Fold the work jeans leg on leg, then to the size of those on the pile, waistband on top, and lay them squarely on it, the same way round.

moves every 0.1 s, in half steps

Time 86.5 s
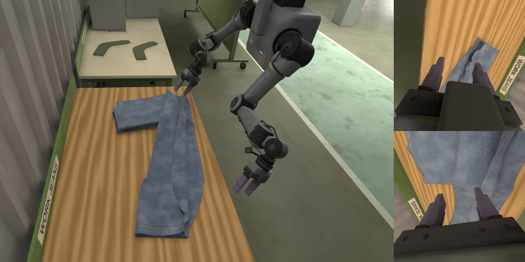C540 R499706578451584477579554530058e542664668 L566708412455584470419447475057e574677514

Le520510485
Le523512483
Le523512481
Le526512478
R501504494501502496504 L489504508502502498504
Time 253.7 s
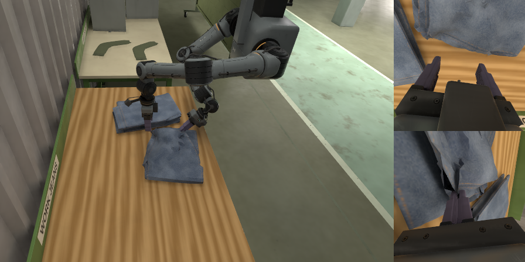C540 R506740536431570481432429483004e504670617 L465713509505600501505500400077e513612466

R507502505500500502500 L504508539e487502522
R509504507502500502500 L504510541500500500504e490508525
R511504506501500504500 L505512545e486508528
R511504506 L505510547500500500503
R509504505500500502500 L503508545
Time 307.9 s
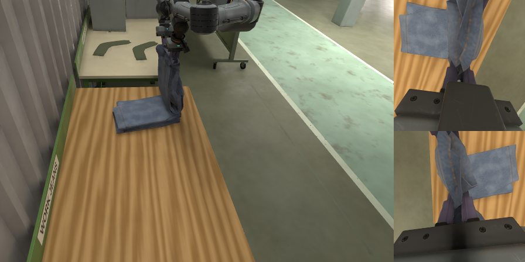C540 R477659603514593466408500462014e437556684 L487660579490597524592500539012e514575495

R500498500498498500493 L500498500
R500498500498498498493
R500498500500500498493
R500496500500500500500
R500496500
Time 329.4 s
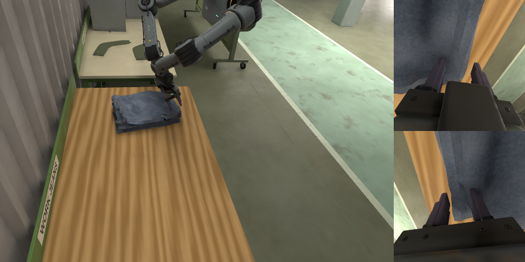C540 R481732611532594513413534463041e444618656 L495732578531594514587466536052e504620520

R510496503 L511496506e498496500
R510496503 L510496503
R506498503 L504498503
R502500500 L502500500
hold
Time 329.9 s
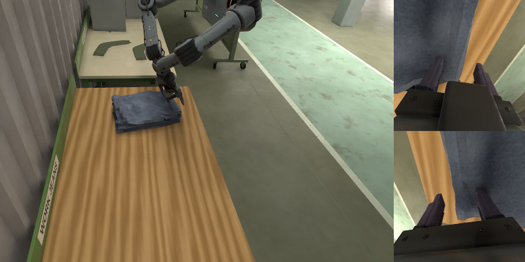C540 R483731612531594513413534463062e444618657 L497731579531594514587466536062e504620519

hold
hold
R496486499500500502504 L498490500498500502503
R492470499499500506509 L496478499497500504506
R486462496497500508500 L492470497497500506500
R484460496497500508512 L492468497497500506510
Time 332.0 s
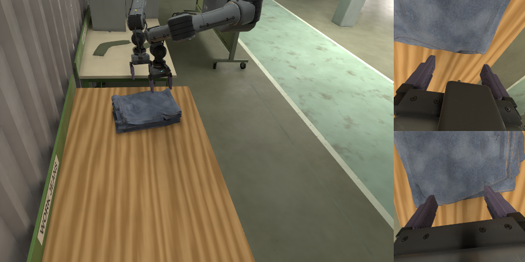C540 R441700597510597479407501462092e434595676 L473698567511599491592493539091e495593517

R431490476489502506500 L459480478493500505500e483458518
R435492476491500505500e499492494 L459482480493500505500
R440494479491500505500e499494492 L462484480493500503503
R446496480491502505500e499498492 L466488483495500503500
R456500483493502503500 L474492486495500503500
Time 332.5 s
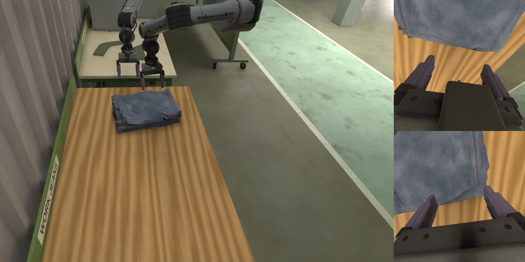C540 R425698591505595471407494463092e434594675 L463693562508599485592498539094e492586521

R475498490 L487496492
hold
hold
R500502500 L500500500
hold
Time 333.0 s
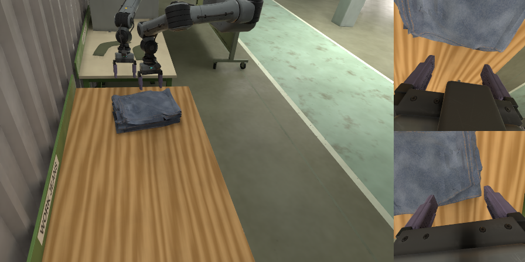C540 R420698590504595469407492464092e434594674 L460693560507598484592500539094e491585521

hold
hold
R511490508 L506494499
R522480515 L510486498
R529474521500500498500 L514478498
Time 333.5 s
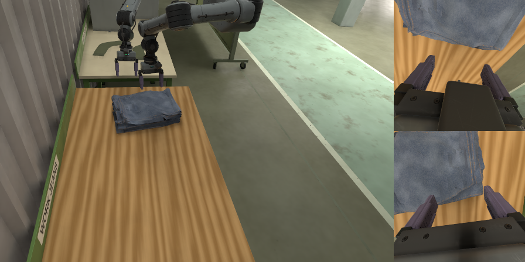C540 R424695592504595469407492464092e434592677 L462690560507598484592500539094e492584520

R533470521501498496500 L519474497502500500500
R537466524501498496500 L521472495
R541462526503498496500e499490520 L523472493502500500500e511468483
R544462531503498496500e503474535 L523470495e510454487
R544460531501500496500e503472537 L525468494e510462485
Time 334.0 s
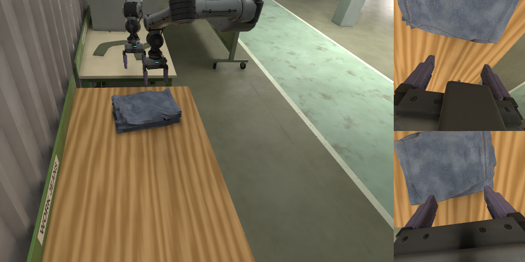C540 R434685599508595470407495463092e434587686 L467682558506599485592500539094e495576515

R544460531501500496500 L525468498502500500500e515476480
R544462529503498496500 L523470495e515476482
R541466526503498496500 L521472493e515480482
R535468521501498496500 L519474497e513484484
R529474521 L514478498502500500500e512480488
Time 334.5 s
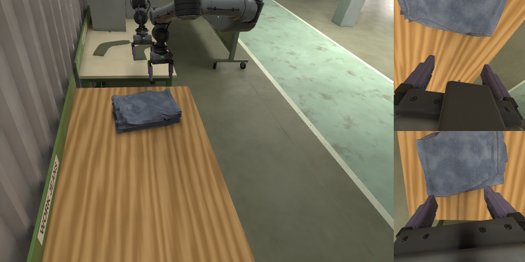C540 R446675606511595471408499461092e435582695 L473674558505599487592500539094e499571511

R524478516503500496500 L513484496e509476493
R515488510 L509490497
R504496503
hold
hold
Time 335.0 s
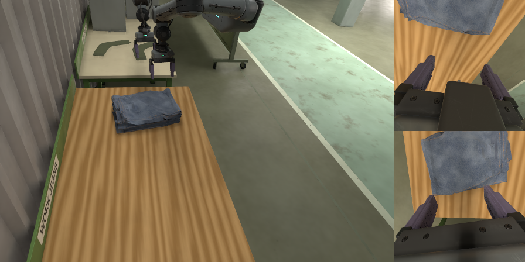C540 R448673608512595472408500462092e436580697 L475672557505599487592500539094e500567510

hold
hold
hold
hold
hold
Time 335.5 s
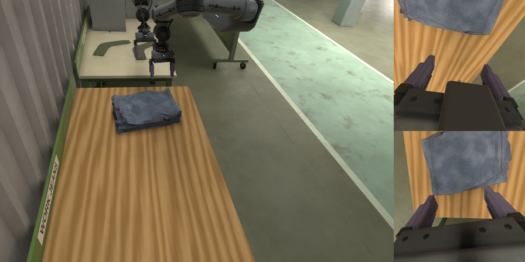C540 R448673608512595472408500462092e436580697 L475673557505599487592500539094e500567510

hold
hold
hold
hold
hold
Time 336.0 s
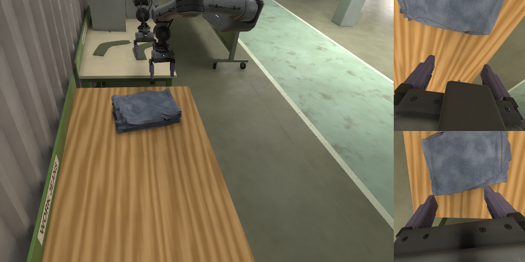C540 R448673608512595472408500462092e436580697 L475673557505599487592500539094e500567510

done
